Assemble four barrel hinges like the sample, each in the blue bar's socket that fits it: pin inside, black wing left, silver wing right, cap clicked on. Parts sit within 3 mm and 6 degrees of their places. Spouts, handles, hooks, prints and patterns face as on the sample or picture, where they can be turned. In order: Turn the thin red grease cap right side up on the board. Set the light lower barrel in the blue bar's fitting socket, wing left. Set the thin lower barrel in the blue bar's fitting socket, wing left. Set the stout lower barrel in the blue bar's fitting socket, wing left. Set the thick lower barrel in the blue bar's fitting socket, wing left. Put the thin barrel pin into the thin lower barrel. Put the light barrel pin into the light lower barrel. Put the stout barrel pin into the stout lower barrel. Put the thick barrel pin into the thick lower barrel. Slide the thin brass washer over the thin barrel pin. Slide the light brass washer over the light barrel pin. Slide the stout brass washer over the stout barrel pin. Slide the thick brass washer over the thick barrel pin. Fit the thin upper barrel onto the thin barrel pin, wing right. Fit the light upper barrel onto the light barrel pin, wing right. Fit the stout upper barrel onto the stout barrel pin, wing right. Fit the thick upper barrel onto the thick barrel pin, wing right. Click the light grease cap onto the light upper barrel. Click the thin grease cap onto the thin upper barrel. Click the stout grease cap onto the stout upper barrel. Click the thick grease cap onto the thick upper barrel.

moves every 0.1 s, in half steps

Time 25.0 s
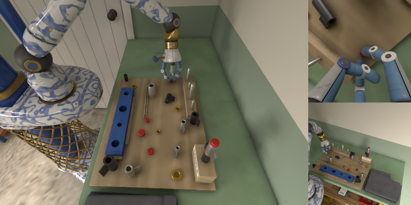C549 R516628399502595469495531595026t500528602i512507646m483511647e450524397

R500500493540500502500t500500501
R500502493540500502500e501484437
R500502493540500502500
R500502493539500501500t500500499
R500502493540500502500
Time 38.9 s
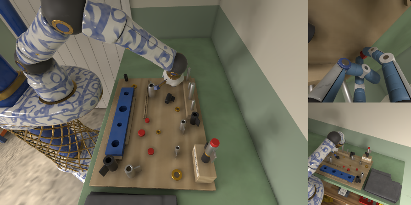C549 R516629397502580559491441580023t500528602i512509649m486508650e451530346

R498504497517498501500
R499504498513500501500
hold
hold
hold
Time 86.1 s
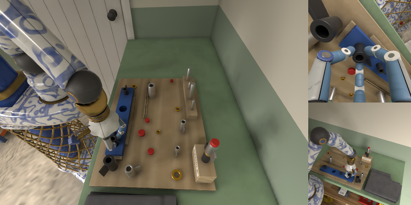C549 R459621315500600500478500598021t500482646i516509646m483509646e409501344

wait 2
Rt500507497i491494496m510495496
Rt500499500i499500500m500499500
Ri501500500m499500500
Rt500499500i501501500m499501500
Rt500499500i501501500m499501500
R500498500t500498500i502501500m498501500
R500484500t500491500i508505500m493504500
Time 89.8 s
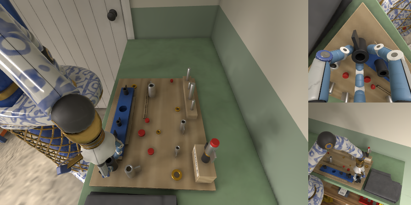C549 R460620297500600500478500598030t500477647i521512647m481511648e410505334

Rt500509495i487492494m510494494
Rt500513494i483490492m514492492
Rt500512495i485491493
hold
hold
R498478501
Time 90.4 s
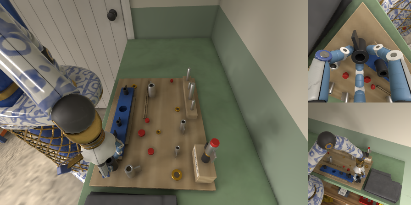C549 R460620297500600500478500598028t500479646i520512647m482511646e410505334

R499456503500506500500
R501440509500520500500i485491492m514492493
R501432516500534500500
R500436529500554500500t500513494i483490491m516491491
R502446542500570500500t500515493i481489490m518490490
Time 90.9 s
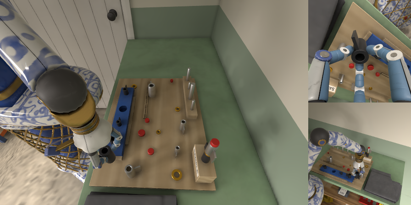C549 R460606300500600500502500600027t500479646i520512647m482510646e407500344

R502464554502580499500t500516493i480488490m519490490
R502476561502584499500
R501488567501586502500
R502494568501586502500
R502498568503588501500
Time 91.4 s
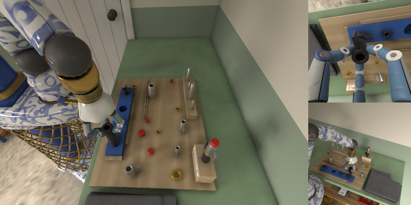C549 R460601316500600499570501571027t500479646i520512647m482511646e404495356

R502498568502588499500
R504498567502586499500
R504498567501588502500
R502496568503588501500
R502496568502586499500
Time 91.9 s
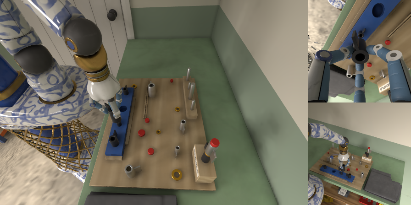C549 R461601334500600500600500500027t500479646i520512647m482511646e401493365

R502498568502586499500
R502502568503586501500
R503510565503578501500
R502518561500566500500
R501526545500546500500
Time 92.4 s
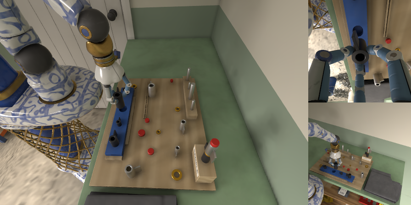C549 R461603351500600499576500435027t500479646i520512647m482511646e398493370

R500530529502530499500
R501520512503514501500
R499506503
Rt500515493i480487488
hold
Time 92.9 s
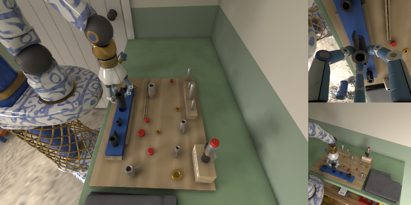C549 R461608355500600500566500425027t500479646i520512647m482511646e401493369

R500500500
R499510498501500497500
R496520498
R494524499503502498500
R496526501
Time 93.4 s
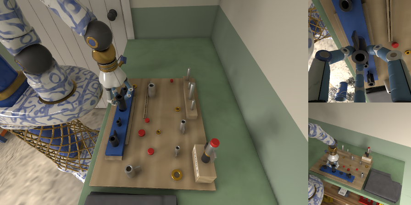C549 R461612355501600501566500425027t500479646i520511647m482511646e402493368

R497522499
R498518501
R500520500
R500520500
R500514500
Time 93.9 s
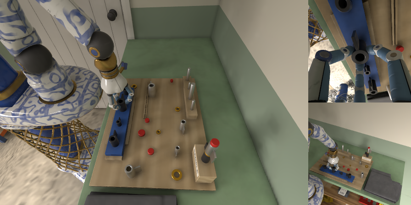C549 R460618355501600502566501424027t500479646i520511647m482511646e407495365

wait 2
Rt500511495i485491492m514492493
Rt500504499i495497498m505497498
Rt500499500i501500500m499500500
Rt500499500i501500500m499501500
Rt500498500i501501500m498501500
R500496500t500498500i501501500m498501500
R500478500t500494500i504502500m495503500
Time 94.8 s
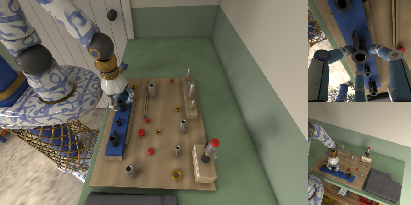C549 R460619355501600502566501424033t500476647i522513647m480512646e407495365

R500454500500498500500i504502499
R504422502500496500500i503501500
R516404506500492500500
R546416515500486500500
R576444524500478500500
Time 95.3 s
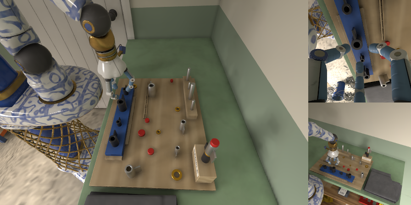C549 R464600357502600502570500428042t500471647i526515647m475515647e398492371

R598474531498472501500
R606490538498470501500e580522461
R609498538500470500500
R611500537502470499500
R610502540499468498500
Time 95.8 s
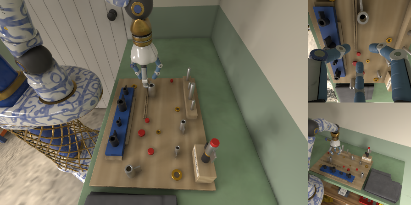C549 R491596366500600501586501449042t500471647i526515647m475515647e418499363

R610502540499468498500
R610502540499468498500
R611502537499470498500
R609504538499470498500
R605510536501470497500
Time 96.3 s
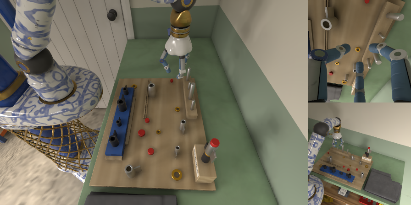C549 R520596376499600500597501475042t500471647i526515647m475515647e443514362

R586540529501470497500
R565570522499474498500
R537574512499480498500
R515558504501488497500
R502532499501494497500
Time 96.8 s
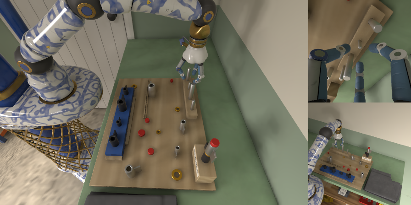C549 R534610381499600500600501495042t500471647i526515647m475515647e457530365

hold
hold
hold
R498502501t500503500i496498500m502499500
R500508500t500505500i494497500m504497500
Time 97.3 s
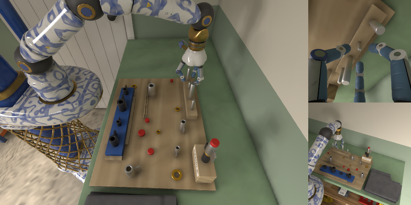C549 R534612381500600500600500496040t500472647i524514647m476514646e457530364

R500514500t500505500
R501520502t500505500i494497499m504497500
R501526502t500505500i494497499m504498500
R500528500t500505500i495497500m504498500
R500522500t500505500i496497500m504498500
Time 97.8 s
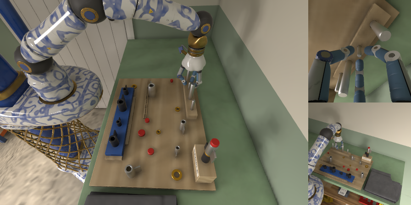C549 R534618381500600500600500496024t500480647i516509647m482510647e458532364

R500514500t500505500i496497500m504498500
R500508500t500505500i495497500m504498500
Rt500505500i495498500m504498500
Rt500505500i495498500m504497500
Rt500505500i495497500m504497500
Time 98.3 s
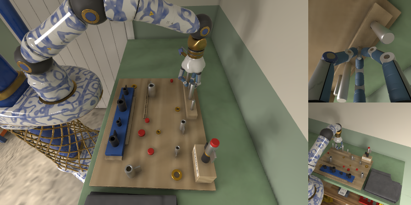C549 R534620381500600500600500496010t500488647i510506647m487507647e459532364

Rt500505500i495497500m505497500
Rt500506500i497498500m505498500
Rt500502499i498498498m502499499
Rt500507496i490494494m508495495
Rt500512493i484490489m515491490
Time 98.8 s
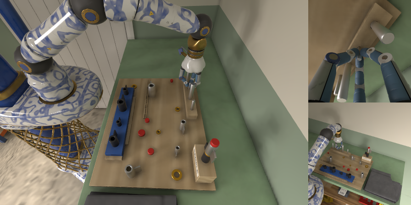C549 R534620381500600500600500496005t500491647i508505647m490506647e458532364

Rt500511493i485491490m514492491
R498496501
R500480500t500510494i486492491
R500458500
R496436498e485478496
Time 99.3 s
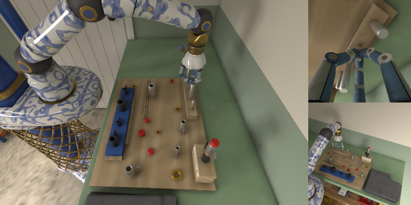C549 R534614381500600500600500496003t500491646i507504647m490505646e458531365

R488422493e478470493
R462430475e457448483
R433448460t500511494i486491491m515493491e436430473
R410470447t500513494i484490490m516492490e423424467
R402490443t500514492i482489488m518491488
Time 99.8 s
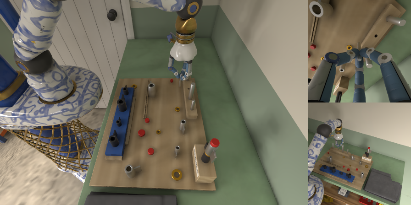C549 R520600372501600500600499496003t500491646i507504647m490505646e445516359

R401498441t500515492i481489487m519490488
R400500439
R400500439
R400500439
R398500440
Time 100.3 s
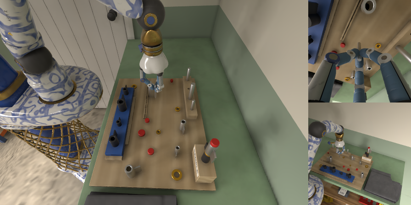C549 R494600356501600500600499496003t500491646i507504647m490505646e423502356

R398500440
R400500439
R403500440
R401500441
R405504443
